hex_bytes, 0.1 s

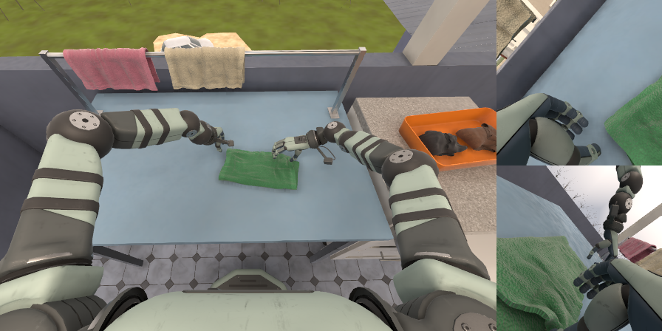R 128 643 445, -38 93 -1, -93 -38 1, 58, tips 12 -1 103, 18 70 105, 3 70 105, -10 70 102. L -106 634 493, 10 99 -4, -6 -3 -100, 24, tips 13 -21 104, 17 -58 105, 3 -58 105, -10 -58 102. Base. Head 0 57. Camera 1476, 0 84 54, 100 0 0

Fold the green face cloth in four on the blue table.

7F98147CD8107FE8035367FE82480880080080080080080080080080080C8037DA7EE803813B23800800800800800800800800800800800800800800800800800
